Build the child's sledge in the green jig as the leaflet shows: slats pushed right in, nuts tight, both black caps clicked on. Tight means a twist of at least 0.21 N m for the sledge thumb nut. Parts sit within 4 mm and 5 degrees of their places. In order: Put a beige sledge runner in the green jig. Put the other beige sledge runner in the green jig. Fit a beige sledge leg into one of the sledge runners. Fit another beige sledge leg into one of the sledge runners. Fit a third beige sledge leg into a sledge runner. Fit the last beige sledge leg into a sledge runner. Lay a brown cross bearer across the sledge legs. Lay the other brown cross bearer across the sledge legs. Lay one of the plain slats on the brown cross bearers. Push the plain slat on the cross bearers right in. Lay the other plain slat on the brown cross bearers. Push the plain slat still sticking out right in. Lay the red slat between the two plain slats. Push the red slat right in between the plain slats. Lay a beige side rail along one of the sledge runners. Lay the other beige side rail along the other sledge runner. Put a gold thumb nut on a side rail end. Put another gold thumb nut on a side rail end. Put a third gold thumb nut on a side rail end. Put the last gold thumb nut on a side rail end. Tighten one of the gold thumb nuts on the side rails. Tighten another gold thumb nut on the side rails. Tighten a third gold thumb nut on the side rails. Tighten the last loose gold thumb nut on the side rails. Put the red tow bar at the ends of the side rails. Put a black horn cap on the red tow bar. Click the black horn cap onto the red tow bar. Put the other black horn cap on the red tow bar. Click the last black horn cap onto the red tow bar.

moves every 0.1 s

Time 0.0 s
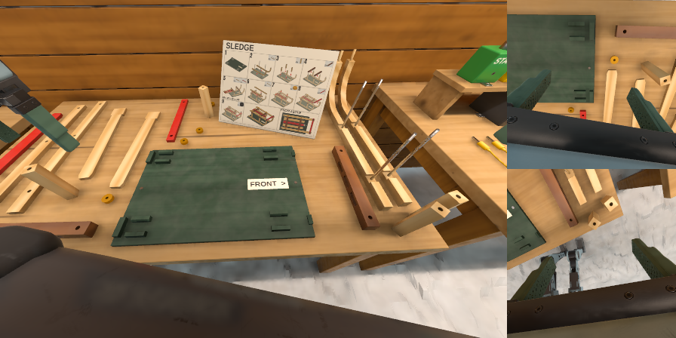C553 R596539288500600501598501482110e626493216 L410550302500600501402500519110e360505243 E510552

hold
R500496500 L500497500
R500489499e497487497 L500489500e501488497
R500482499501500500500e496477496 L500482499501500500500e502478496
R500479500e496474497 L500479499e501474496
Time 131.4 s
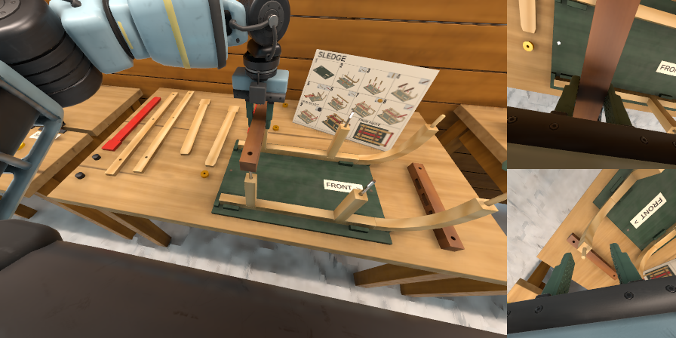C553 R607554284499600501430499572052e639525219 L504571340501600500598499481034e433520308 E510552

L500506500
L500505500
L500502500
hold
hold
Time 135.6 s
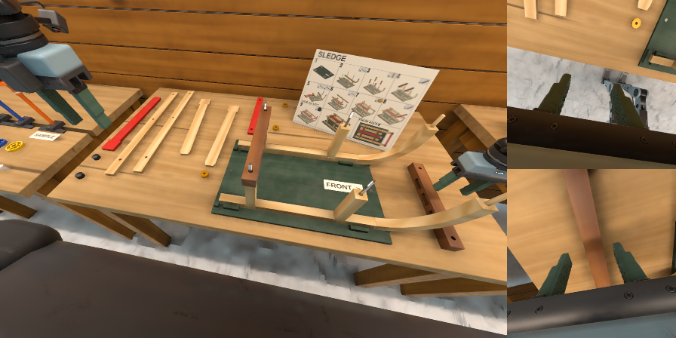C553 R643608311500600501403499524060e635541236 L418553320501600501598499481058e364526270 E510552

R500502500
R499512500
R499523501500499501500
R500530501
R500532501501500500500
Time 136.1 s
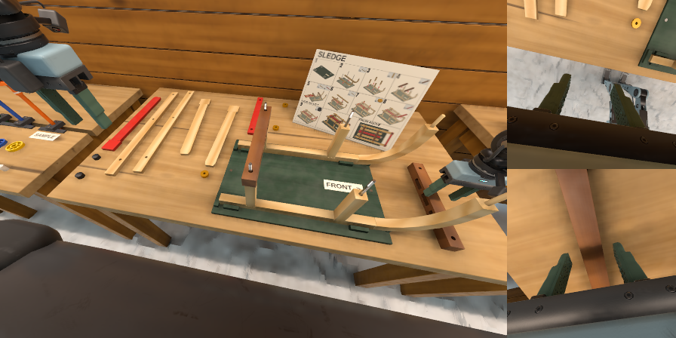C553 R643617312499600500403499523060e635544237 L418553320501600501598499481058e365526270 E510552

R500529500
R500523500e497505506
R500513500e498501504
hold
hold
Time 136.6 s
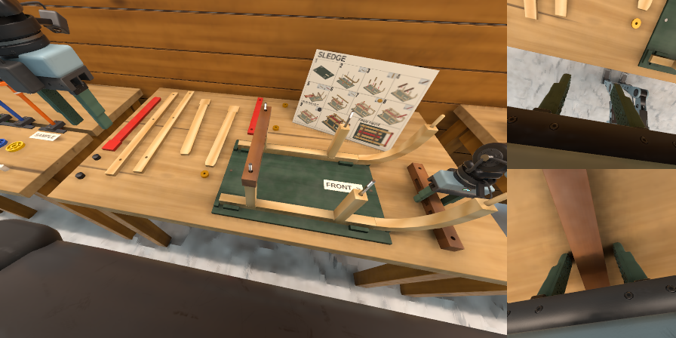C553 R643628312499600501403499523060e634547239 L418554320501600501598499481058e365526270 E510552

R500499500500500500460
R500499500500500500460
R499500500500500500460
R500500500500500500462
hold
hold
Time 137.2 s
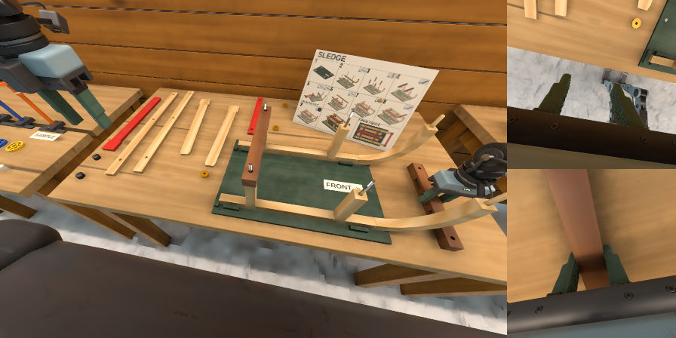C553 R643627312499600501403499524034e634547239 L418554320501600501598499481058e365526270 E510552

hold
hold
R500493500
R500484500
R500469501
R500456500
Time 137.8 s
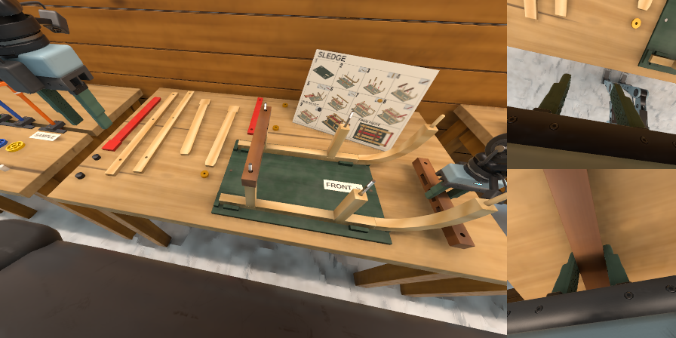C553 R643618312499600501403499523034e635545237 L418554320501600501598499481058e364526270 E510552

R500449500
R500448500
R500447500
R500448500
R500448500
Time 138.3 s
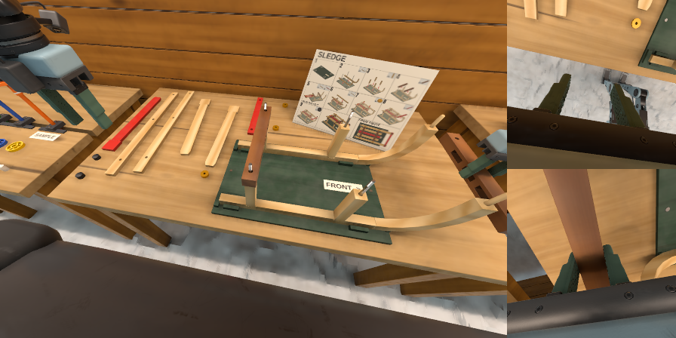C553 R643592312499600502403499523034e636536234 L418554320501600501598499481058e364526270 E510552

R500447500e497480502 Le500500500
R500448500e496480504
R499448500e495481505
R495453501e494482507
R489458503e492481508
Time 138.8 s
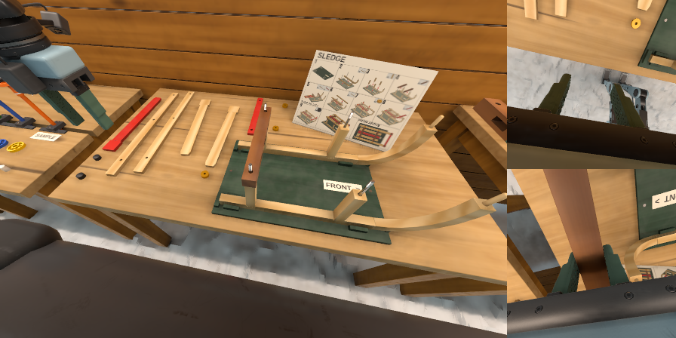C553 R642564312499600502403498523034e634526237 L418554320501600501598499481058e364526270 E510552

R481469504e493486508
R471476506500499500500
R461487508
R454495509
R450498510500499500500
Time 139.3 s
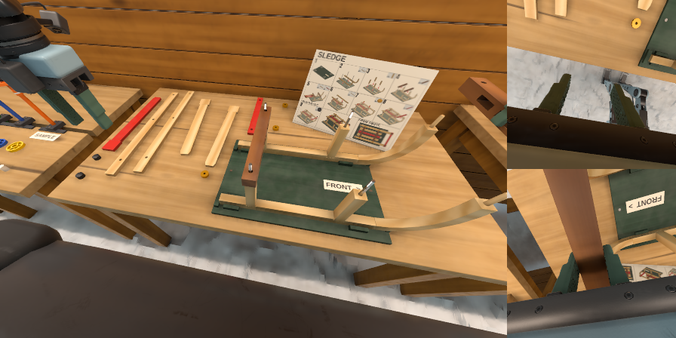C553 R622552316499600501402499522034e630520241 L418554320501600501598500481058e364526270 E510552

R449499510
R449500510500499501500e488493516
R448500510
R449503510500499500500
R451508510
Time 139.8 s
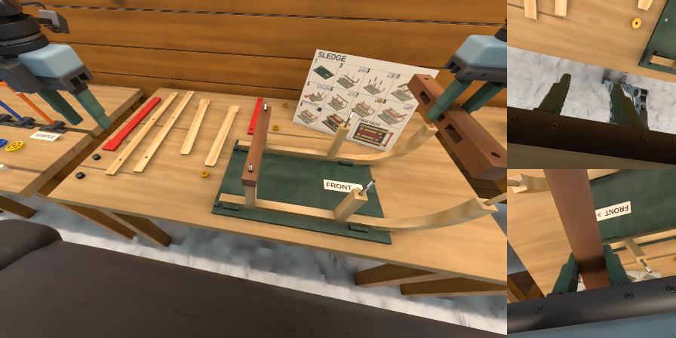C553 R596553321499600501402499520034e623517251 L418554320501600501598500481058e365526270 E510552

R453513510
R454518509500499501500
R457522508e484502518
R461522507501499500500
R472517506501499500500
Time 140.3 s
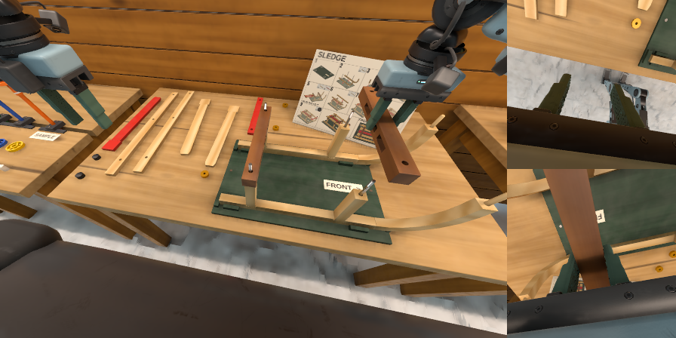C553 R572563326499600501402498519034e614519262 L418554320501600501598500481058e365526270 E510552

R483511504
R492504501
hold
R500499500
hold
R501501500
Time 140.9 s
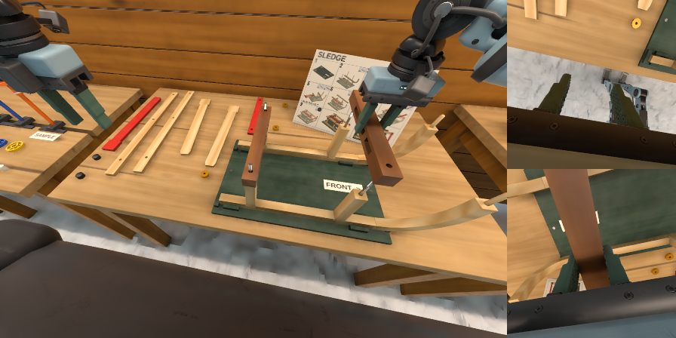C553 R567566327498600501402498519034e612520264 L418554320501600501598499481058e365526270 E510552

R501507500
R501513501
R501512501
R501508500
R500506500499500500500
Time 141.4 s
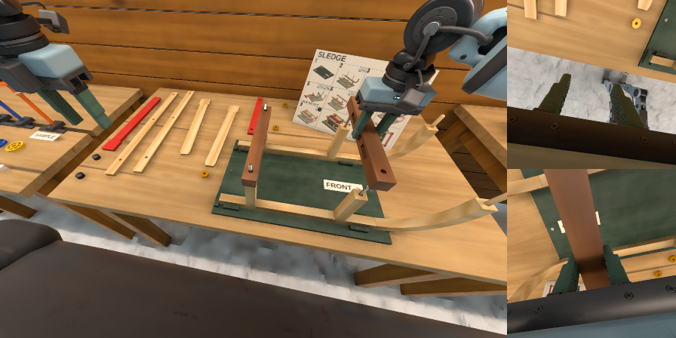C553 R567571327498600501402498519034e613522264 L418554320501600501598499481058e364526270 E510552

R500505500
R499503500
hold
hold
hold
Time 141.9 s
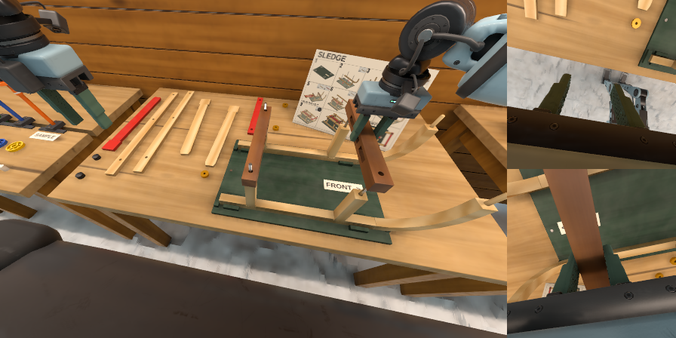C553 R567573327498600500402498519034e612523265 L418554320501600501598499481058e364526270 E510552

R500508500
R500517500
R501520500
R501519500
R500517499
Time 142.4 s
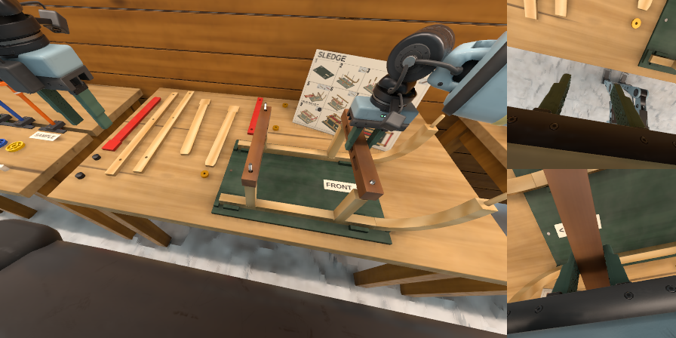C553 R567581327498600500402498519034e613527265 L418554320501600501598499481058e364526270 E510552

R499514499
R499508500
R500505500500500500524
hold
hold
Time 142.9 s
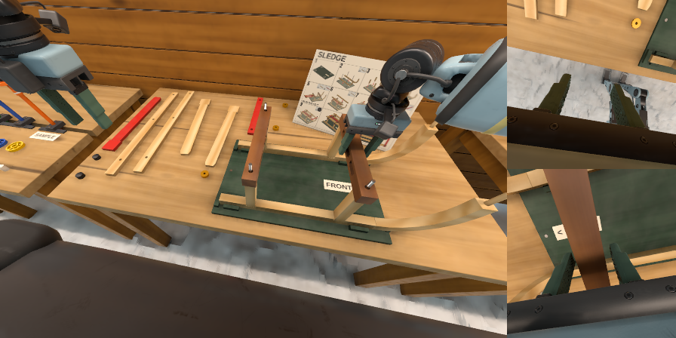C553 R567586327498600500402498519051e614529265 L418554320501600501598499481058e365526270 E510552

hold
hold
hold
R500488500 L501495499493486500538
R499475501500500500510 L503490498486471500500
R493466507 L505489498483467499500e511491513
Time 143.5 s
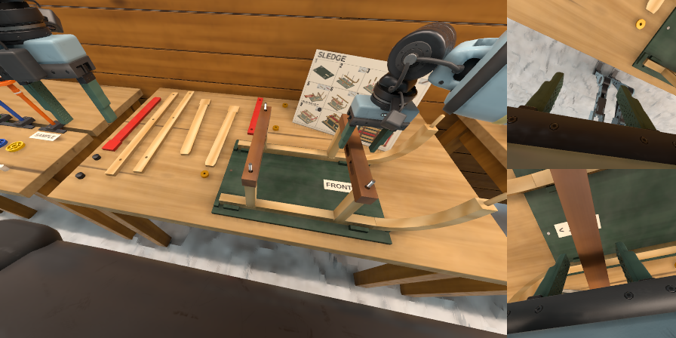C553 R567578328498600500402498519068e613527265 L419551319503599488600498509084e367524273 E510552

R486464514e480480511 L505489497483466497500e508493509
R479467519 L505488498483466495500e504496504
R475474523 L506488499484466493500e500498499
R471487528 L508488500486467491500
R468496531 L509488501487466489500
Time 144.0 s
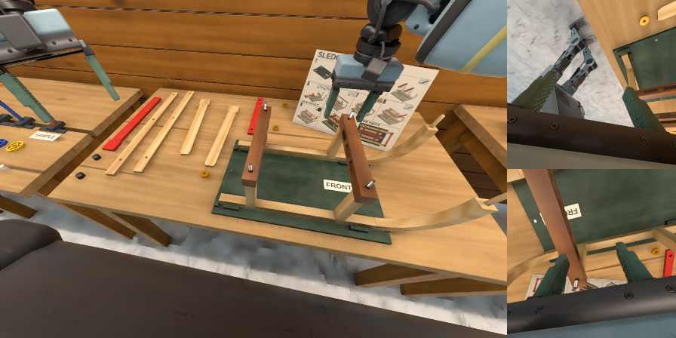C553 R555565339498600500402498519068e597519274 L422545319528591469578498563096e368522275 E510552

R472500527 L509488502489466487500
R479501520 L508487503490466485500
R489500510 L509486503492466484500
R497500503 L508487504494469485500
L505492503497481491500
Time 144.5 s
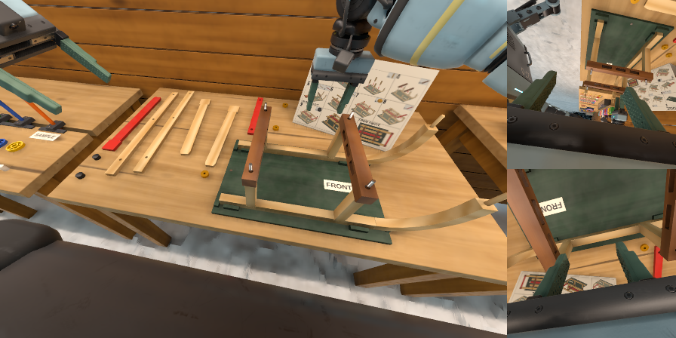C553 R546565348498600500402498519068e583520281 L427537321569571487520498598096e361529264 E510552

hold
L500500501
hold
hold
hold
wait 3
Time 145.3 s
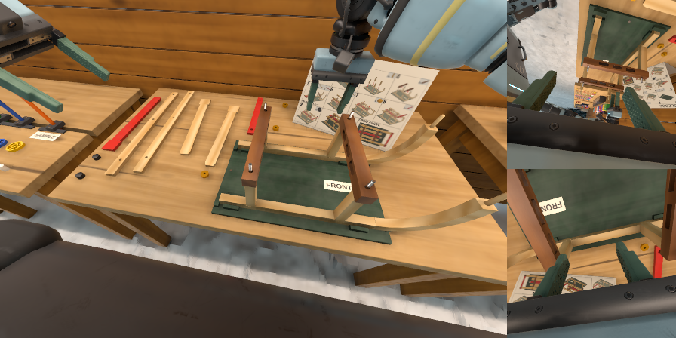C553 R546565348498600500402498519068e583520281 L427537321570570488519498598096e360530263 E510552

L500500499 B501501500
B502503500
B504507500
B507511500
L498501501 B510515500
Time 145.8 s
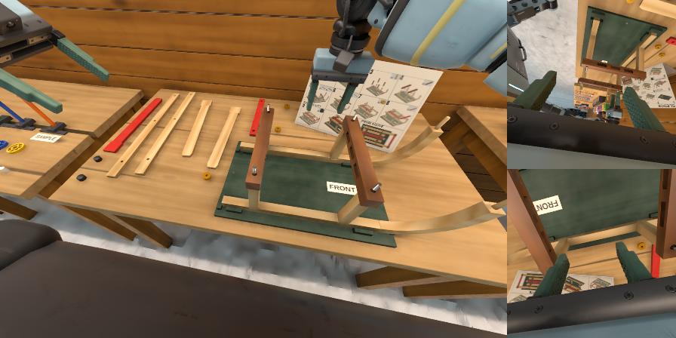C553 R546565348498600500402498519068e584520280 L427537320570571488519498598096e360530263 E510552

B513518500
B515521500
B516523500
R499500500 B518526500
B520529500
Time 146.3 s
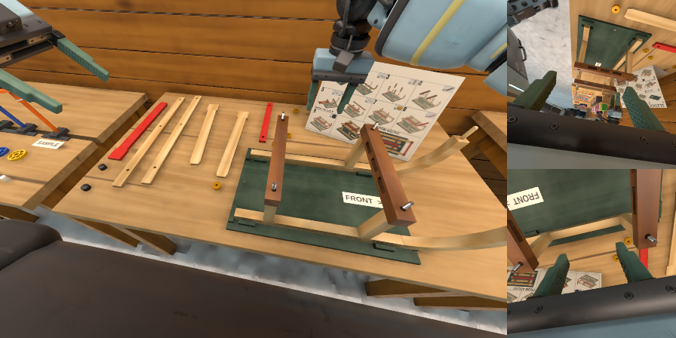C553 R546565348498600500402498519068e585520280 L427537321570571488519498598096e361530262 E510552

B521532500
B523533500
B524535500
B525536501
B525537501
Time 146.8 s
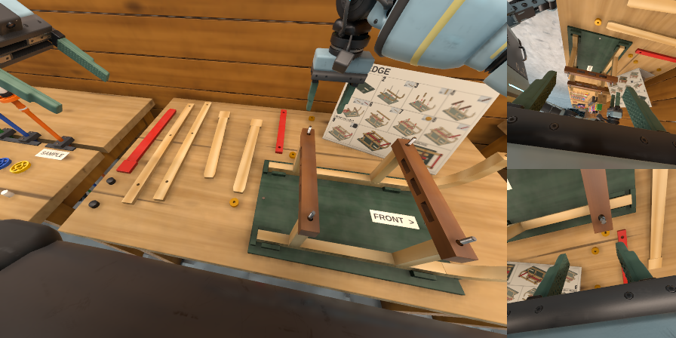C553 R546565348498600500402498519068e583520281 L427537320570571488519498598096e360530263 E510552

B526538500
B526538500
B526538500
B526537500
B525536500
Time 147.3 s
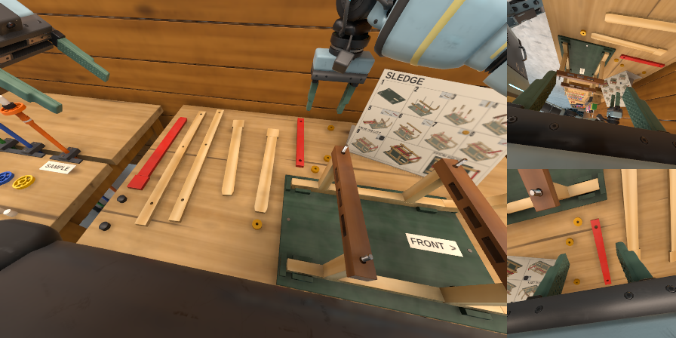C553 R546565348498600500402498519068e585520279 L427537320570570488519498598096e362530261 E510552

B524535500
B523534500
B522532500
B520530500
B518527500
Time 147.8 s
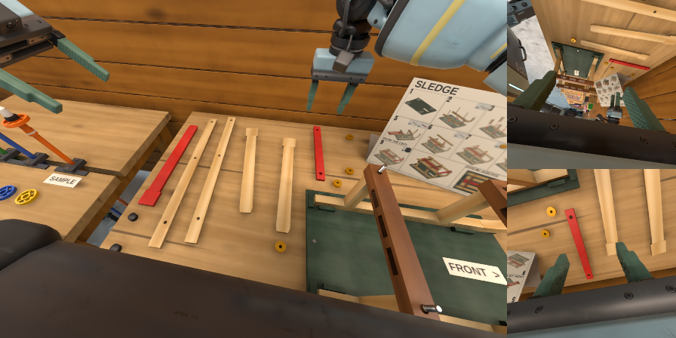C553 R546565348498600500402498519068e585520279 L427537320570570488519498598096e361530261 E510552

B517524500
B515522500
B513519500
B511515500
B508512501
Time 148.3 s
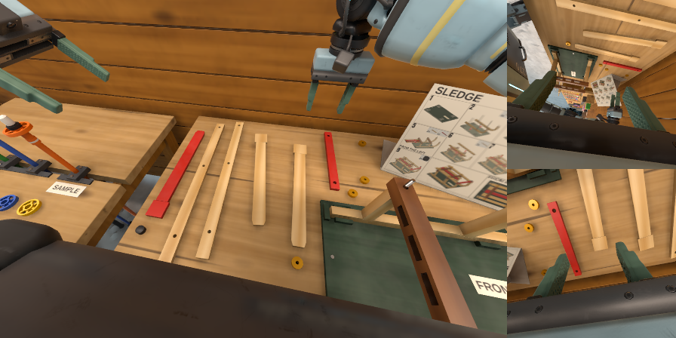C553 R546565348498600500402498519068e584520280 L427537321570570488519498598096e361530262 E510552

B505508500
B503504500
hold
hold
hold
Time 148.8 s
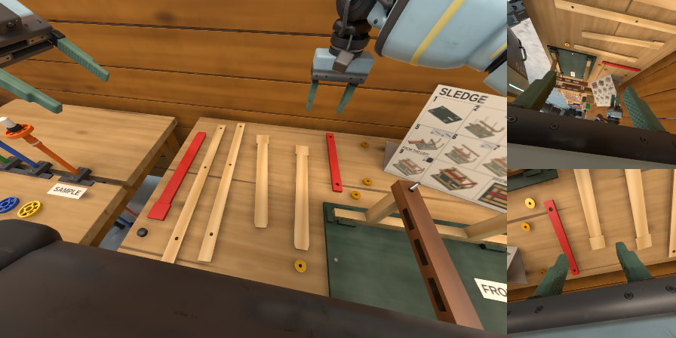C553 R546565348498600500402498519068e583520281 L427537321570570488519498598096e360530263 E510552

hold
hold
hold
hold
E494500
E473500
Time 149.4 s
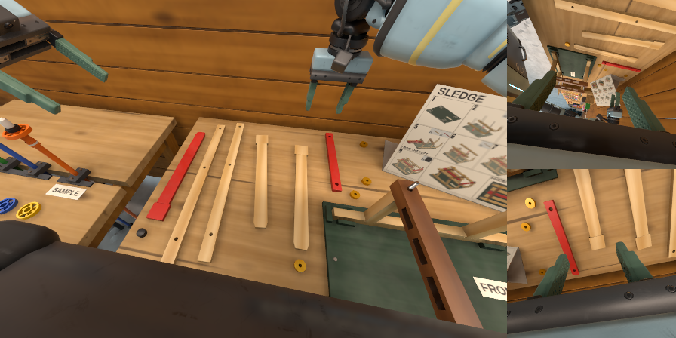C553 R545565348498600500402498518068e583520281 L426537320570570488518498598096e360530262 E510552

E442500
E414499
E402499
E410499
E439500
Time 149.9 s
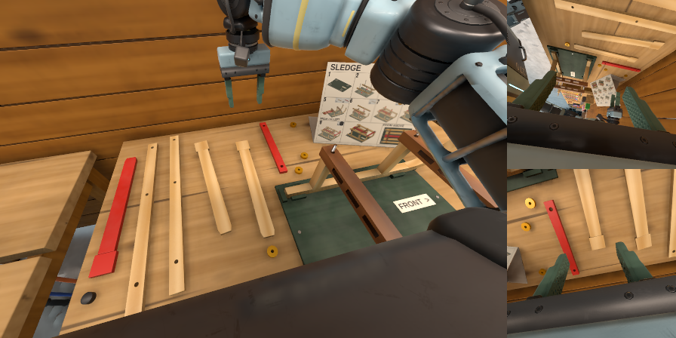C553 R489565356498600499404498474068e552520313 L394537279568570520474498596096e359530198 E484552

hold
hold
hold
hold
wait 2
R500506500
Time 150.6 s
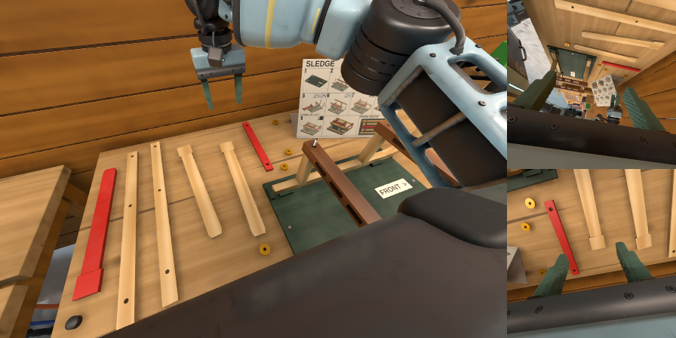C553 R480565355498600499406498467068e546520316 L391537272567570525467498594096e362530188 E480552

R500514500
R500526500
R499536500
R499543500
R500547500
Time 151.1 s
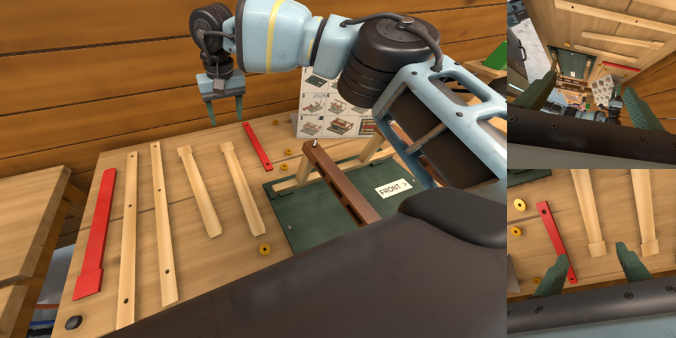C553 R479578355498600499406498467068e547528318 L391537272567570525467498594096e362530188 E480552

R500548500
R499547500
R499544500
R499540500
R499529500
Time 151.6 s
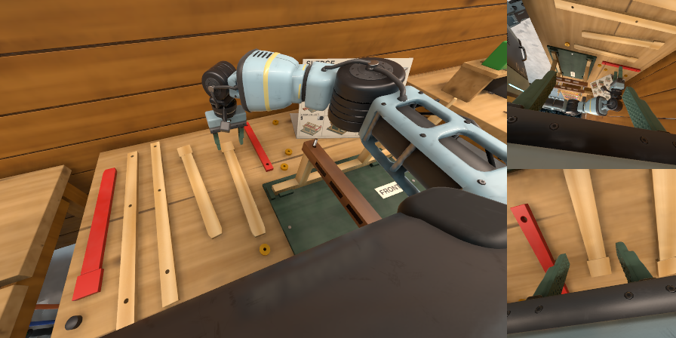C553 R479606355499600499406498467068e547541319 L391537272566570525467498594096e362530188 E480552

R500518500
R500507500
R500502500
hold
hold
R500511500
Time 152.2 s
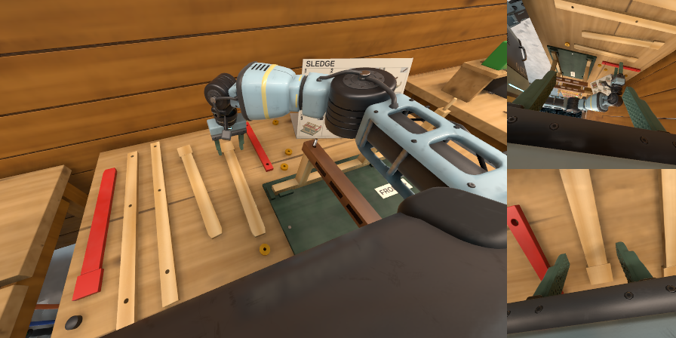C553 R479611355498600499406498467068e546543319 L391537272567570525467498594096e362530188 E480552

R501523501
R501529501
R500529500
R499526499
R500521500
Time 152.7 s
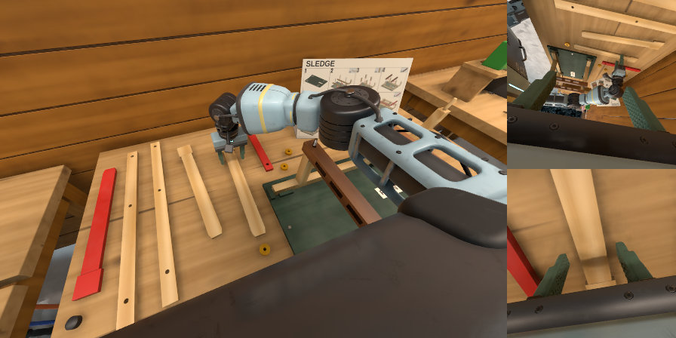C553 R479625355498600499405498467068e544551318 L391537272566570525467498594096e362530188 E480552

R501512501
R500504500
hold
R500500500501500500460
R500500500500500500460
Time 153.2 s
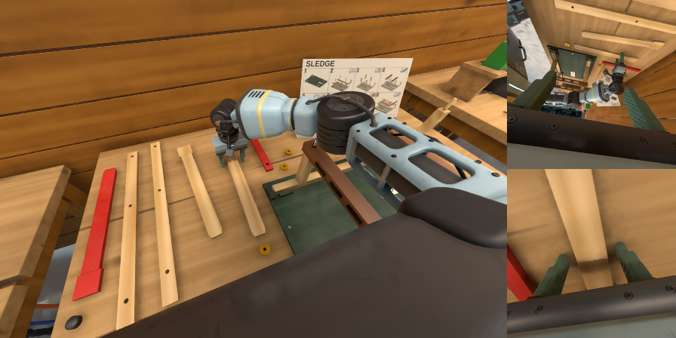C553 R479628356498600499405498467068e544553318 L391537272567570525467498594096e362530188 E480552

R500500500500500500460
R500500500500500500460
R500500500500500500490
R500500500500500500490
R500500500500500500490
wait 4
R500483498500498500500
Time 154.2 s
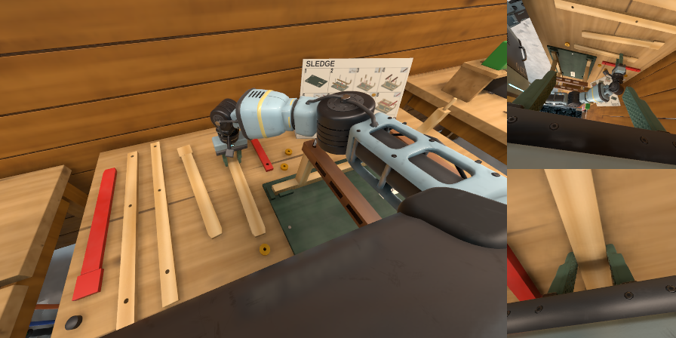C553 R479628355499600499406498467041e544553317 L391537272567570525467498594096e362530188 E480552

R499466496500495500500
R498455492500489500500e508471504
R498452486499483499500
R498450485499481499500
R498451485499482500500
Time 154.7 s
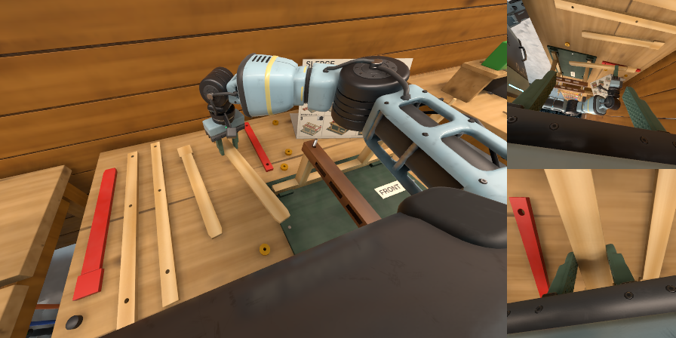C553 R478603349499600500418499443041e548539319 L391537272567570525467498594096e362530188 E480552

R497450485500482500500
R497450486500481500500
R497451486499481500500
R498451485499482499500
R498451485500482499500
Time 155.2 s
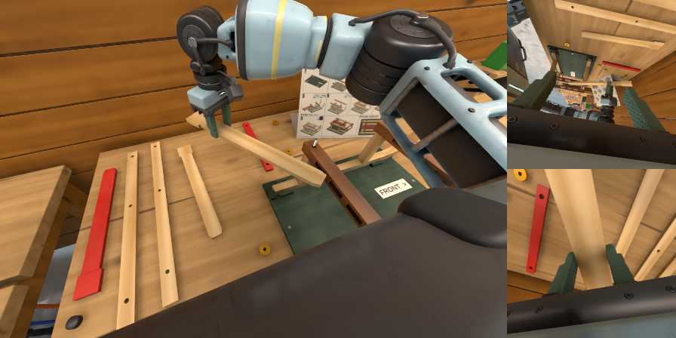C553 R477575341499600500444499417041e551526318 L391537272567570525467498594096e362530188 E480552

R497452484500481500500
R496456481500481500500
R495463477499482500500
R494472471499482500500
R494481464500481499500
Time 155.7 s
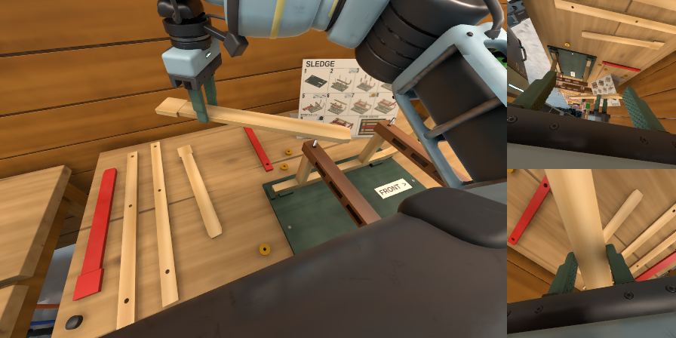C553 R475556330498600499474499403041e550515315 L391537272567570525467498594096e362530188 E480552

R493489457500481499500e496489495
R491495452500481500500
R491498450499481500500
R492500451499482499500
R492503453500483499500
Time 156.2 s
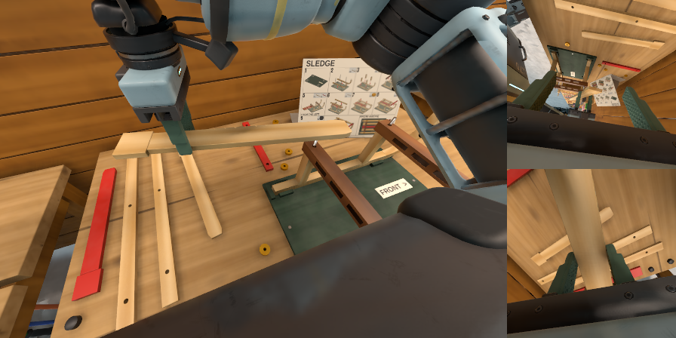C553 R470552301499600499514500401041e546511313 L391537272567570525467498594096e362530188 E480552

R492507457500484500500
R494515465499487500500
R496525475499490499500
R497536485500494499500e493514503
R499543493500497500500e495517504
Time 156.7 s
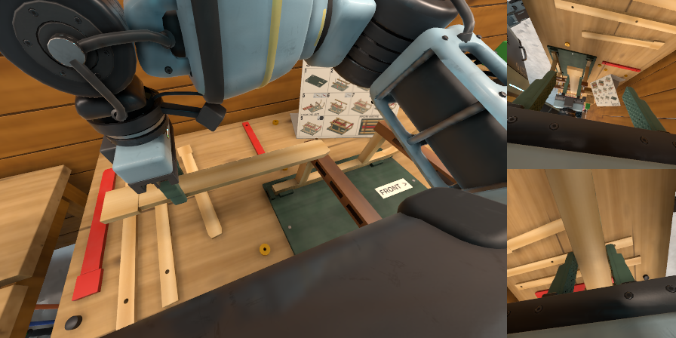C553 R467566287499600499533500406041e539516313 L391537272567570525467498594096e362530188 E480552

R500545497
R500543500
R500532501
R501520500
R500508500
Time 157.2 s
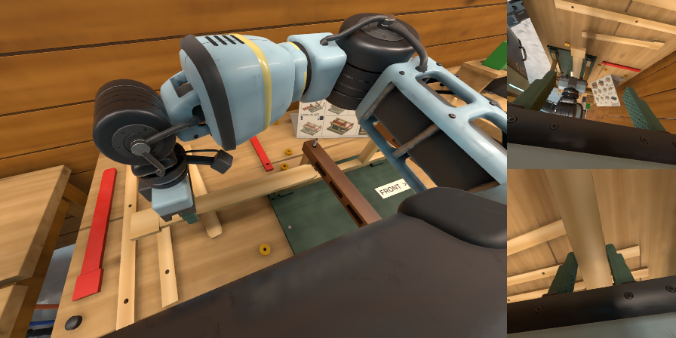C553 R467583286498600499533499406041e539526315 L391537272567570525467498594096e362530188 E480552

R500502500
hold
hold
R507499502
R512499503500500499500
R509499503
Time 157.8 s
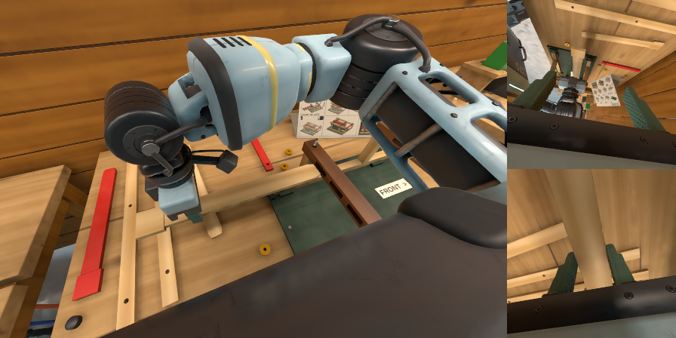C553 R469584287499600499533499406041e541526316 L391537272567570525467498594096e362530188 E480552

hold
hold
hold
R503499501
R506499502
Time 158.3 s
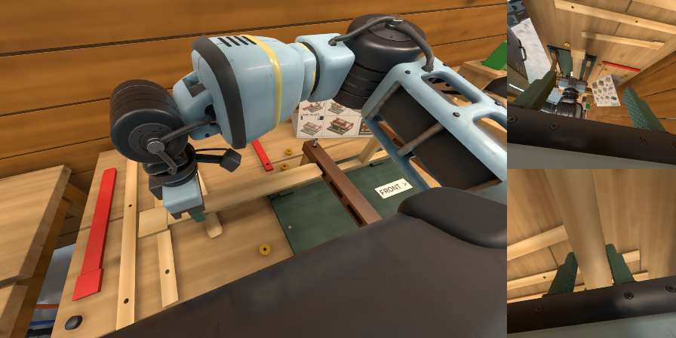C553 R470584287499600499533499406041e542526317 L391537272567570525467498594096e362530188 E480552

R507499503
R506500502
R504500501
hold
hold
